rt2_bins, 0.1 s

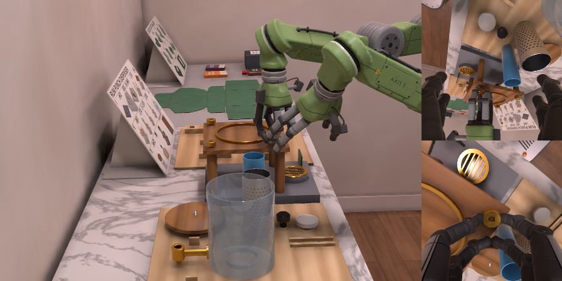R 588 120 179, 0 0 -100, -70 71 0, 20, tips 19 -17 147, 18 19 147, -18 5 143, -18 -8 143. L 513 274 243, 33 -47 -82, 82 57 0, 126, tips 18 74 146, 18 -74 147, -18 -74 147, -18 74 146. Base. Camera 483 1518 697, 18 -92 -35, -98 -17 -4

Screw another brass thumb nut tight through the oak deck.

0 129 125 128 128 128 85 245 128 128 128 128 128 128 128 128 128 128 128 128 128 128 128 128 128 128 0 128 128 128 128 128 128 128 128 128 128 128 128 128 128 128
